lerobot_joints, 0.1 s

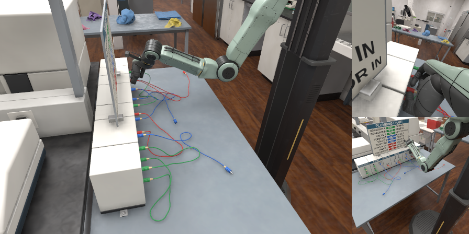R joints 6 20 93 -35 -87 86, 687 -176 111, 39 -1 -92, -2 -100 0, 7, tips 22 38 129, 23 77 130, 8 53 89, -13 48 80. Torso joints 722. Base. Camera 668 951 680, -15 -80 -58, -98 18 0
{"j1.pos": 5.7, "j2.pos": 20.2, "j3.pos": 92.7, "j4.pos": -35.4, "j5.pos": -87.5, "j6.pos": 86.4, "grip.pos": 6, "thumb_x.pos": 22.4, "thumb_y.pos": 38.1, "thumb_z.pos": 128.5, "index_x.pos": 23.4, "index_y.pos": 76.6, "index_z.pos": 130.4, "middle_x.pos": 8.0, "middle_y.pos": 52.6, "middle_z.pos": 88.7, "ring_x.pos": -13.2, "ring_y.pos": 48.2, "ring_z.pos": 79.5, "t1.pos": 721.7, "forward.pos": 0.0, "left.pos": 0.0, "turn_left.pos": 0.0}

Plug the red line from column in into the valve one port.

{"j1.pos": 6.0, "j2.pos": 19.0, "j3.pos": 97.5, "j4.pos": -35.2, "j5.pos": -90.4, "j6.pos": 84.1, "grip.pos": 0, "thumb_x.pos": 23.4, "thumb_y.pos": 47.1, "thumb_z.pos": 125.5, "index_x.pos": 25.4, "index_y.pos": 68.6, "index_z.pos": 127.4, "middle_x.pos": 8.0, "middle_y.pos": 52.4, "middle_z.pos": 86.4, "ring_x.pos": -13.2, "ring_y.pos": 48.1, "ring_z.pos": 75.5, "t1.pos": 721.7, "forward.pos": -0.1, "left.pos": 0.0, "turn_left.pos": 0.0}
